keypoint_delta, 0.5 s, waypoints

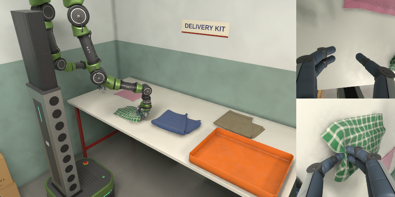R -81 857 1517, -41 82 39, -59 -57 58, 2, tips 0 -11 144, 12 8 146, -12 9 146. L -433 796 1916, 20 98 -6, 75 -19 -63, 45, tips 0 31 145, 12 -30 146, -12 -30 146. Base. Camera 1704, -1 43 90, 100 2 0

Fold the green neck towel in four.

R499499500500499500505504495t500523487i500481490m500479489 L500499500506498497497500506t500505500i500495500m500495500 B500500500
